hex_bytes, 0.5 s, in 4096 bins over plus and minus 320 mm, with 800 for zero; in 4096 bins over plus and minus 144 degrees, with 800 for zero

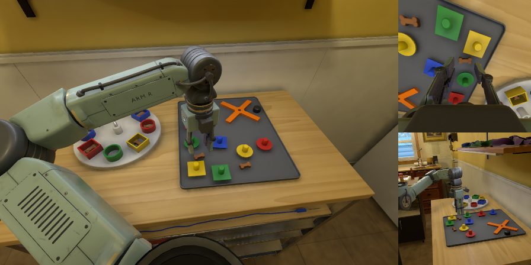R 2 413 351, 0 100 0, -92 0 -39, 43. Base. Head -7 45. Camera 1348, 0 71 70, 100 0 0

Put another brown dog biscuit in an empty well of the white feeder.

7FD7F6840800800800A4E800800800800800
